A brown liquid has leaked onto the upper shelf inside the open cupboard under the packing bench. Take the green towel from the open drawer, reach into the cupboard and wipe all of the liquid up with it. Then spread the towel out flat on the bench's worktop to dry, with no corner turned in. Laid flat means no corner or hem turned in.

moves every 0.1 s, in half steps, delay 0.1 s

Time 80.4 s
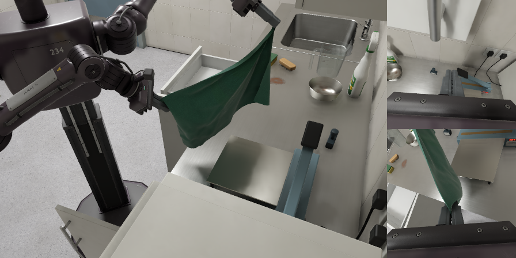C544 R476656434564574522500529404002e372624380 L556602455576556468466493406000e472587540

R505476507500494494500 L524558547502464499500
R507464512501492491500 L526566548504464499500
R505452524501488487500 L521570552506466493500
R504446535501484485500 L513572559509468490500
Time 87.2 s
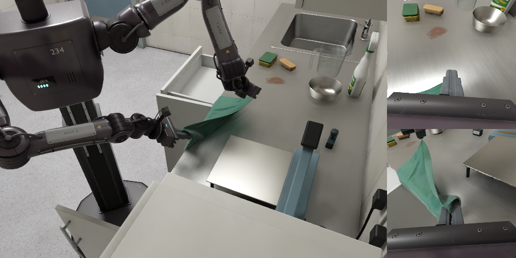C544 R490705451577555531535505406002e374647389 L560701507558565549564501423000e502588507

R510530486497504492500 L536544442495510498500
R510532488497502492500 L537542444497512497500
R513532489498502494500 L538542441496514495500
R514530491498504494500 L537542439494516496500
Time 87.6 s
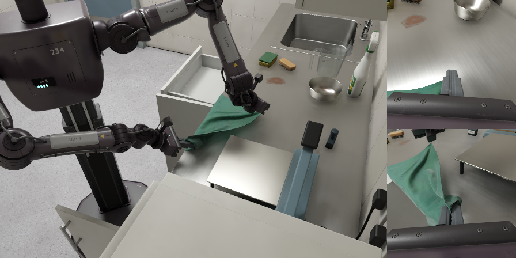C544 R493712447580552529533502406002e374651391 L569711494562566543558498418000e506601505

R512528493498504494500 L533538445496516495500
R505516496 L518520468499510496500
L503504490
R496498501 L497496499497502499500
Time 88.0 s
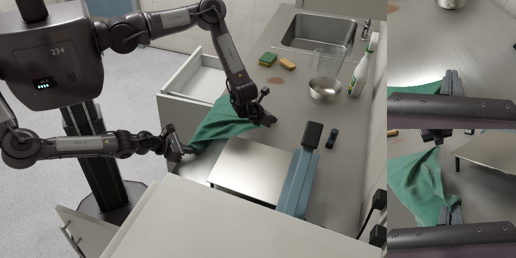C544 R496717446583550527531500405002e375654395 L575718485567565536550495414000e508612504

hold
hold
L498498501
hold
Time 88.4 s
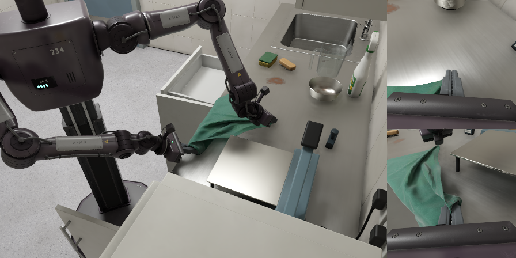C544 R496717446583550527531500405002e375654395 L575718485568565535550494413000e508611504

hold
hold
hold
hold
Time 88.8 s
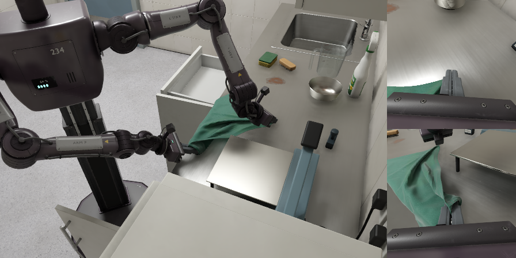C544 R496717446582550527531500405002e375654395 L575718485568565535550494413000e508611504

hold
hold
hold
hold
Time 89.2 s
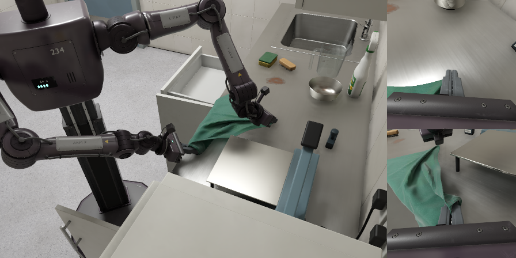C544 R496717446582550527531500405002e375654395 L575718485568565535550494413000e508611504

hold
hold
hold
hold
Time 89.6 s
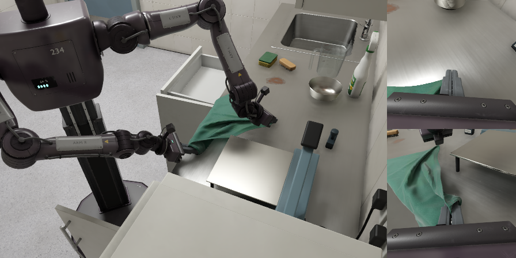C544 R496717446582550527531500405002e375654395 L575718485568565535550494413000e508611504

hold
hold
hold
hold
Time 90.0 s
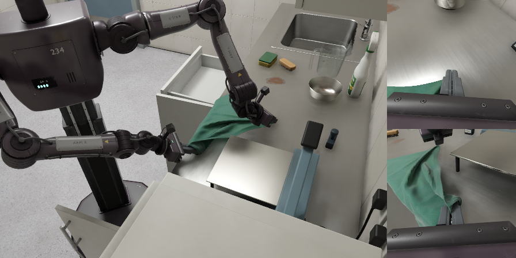C544 R496717446582550527531500405002e375654395 L575718485568565535550494413000e508611504

hold
hold
hold
hold
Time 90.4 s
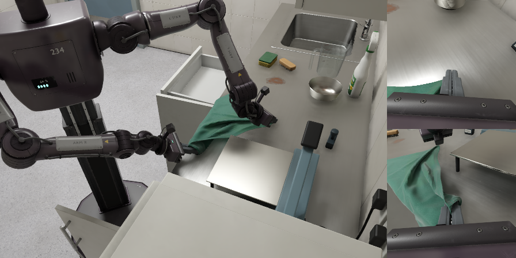C544 R496717446582550527531500405002e375654395 L575718485568565535550494413000e508611504

hold
hold
hold
hold
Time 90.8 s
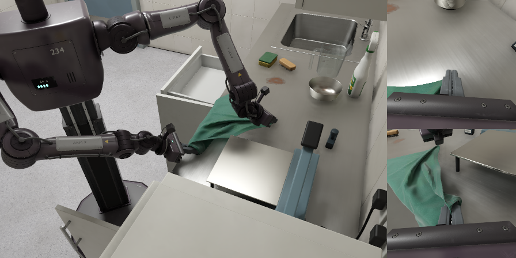C544 R496717446582550527531500405002e375654395 L575718485568565535550494413000e508611504

hold
hold
hold
hold
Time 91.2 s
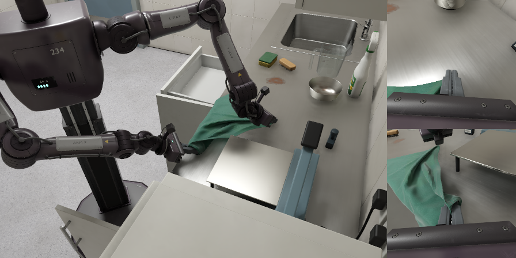C544 R496717446582550527531500405002e375654395 L575718485568565535550494413000e508611504

hold
hold
hold
hold
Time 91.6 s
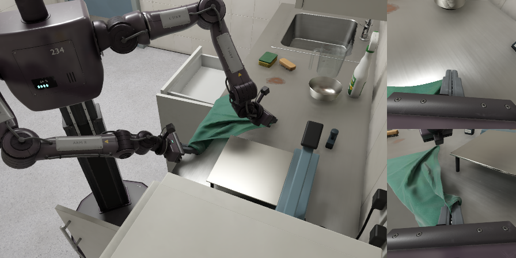C544 R496717446582550527531500405002e375654395 L575718485568565535550494413000e508611504

hold
hold
hold
hold
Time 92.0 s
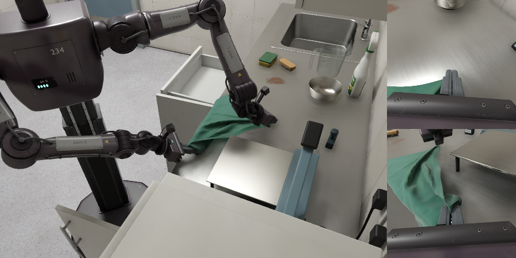C544 R496717446582550527531500405002e375654395 L575718485568565535550494413000e508611504

hold
hold
hold
hold
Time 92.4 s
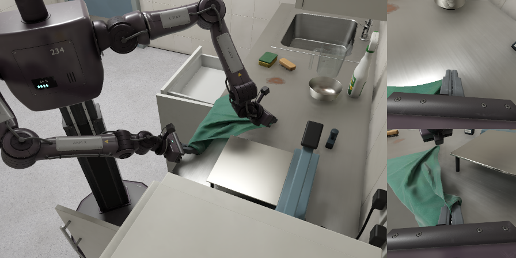C544 R496717446582550527531500405002e375654395 L575718485568565535550494413000e508611504

hold
hold
hold
hold
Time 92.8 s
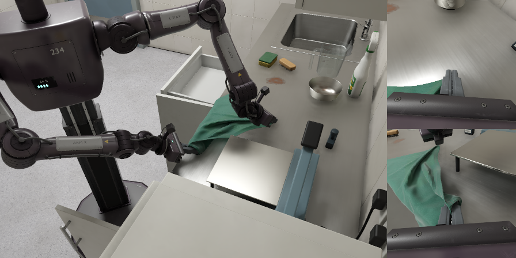C544 R496717446582550527531500405002e375654395 L575718485568565535550494413000e508611504

hold
hold
hold
hold
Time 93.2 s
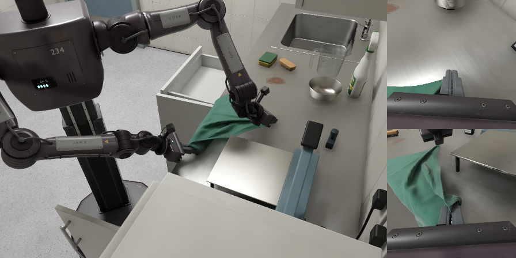C544 R496717446582550527531500405002e375654395 L575718485568565535550494413000e508611504

hold
hold
hold
hold
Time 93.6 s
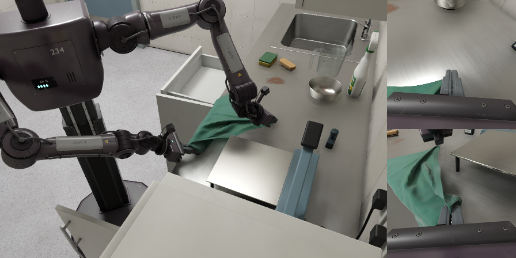C544 R496717446582550527531500405002e375654395 L575718485568565535550494413000e508611504

hold
hold
hold
hold
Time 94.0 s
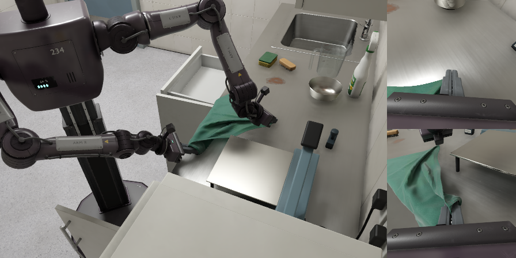C544 R496717446582550527531500405002e375654395 L575718485568565535550494413000e508611504

hold
hold
hold
hold
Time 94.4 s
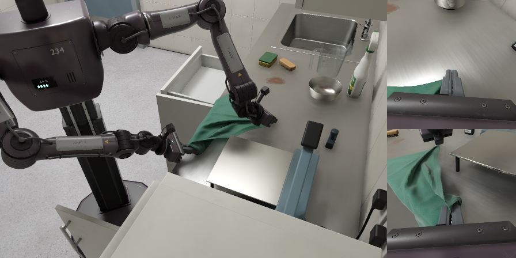C544 R496717446582550527531500405002e375654395 L575718485568565535550494413000e508611504

hold
hold
hold
hold
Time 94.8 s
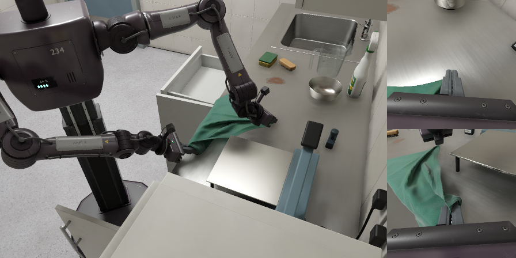C544 R496717446582550527531500405002e375654395 L575718485568565535550494413000e508611504

hold
hold
hold
hold
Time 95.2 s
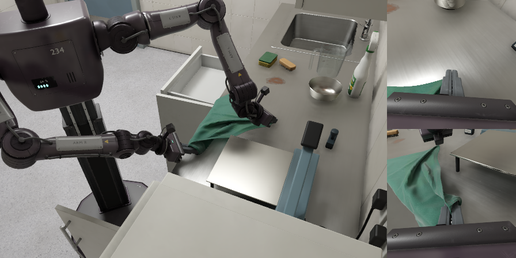C544 R496717446582550527531500405002e375654395 L575718485568565535550494413000e508611504

hold
hold
hold
hold
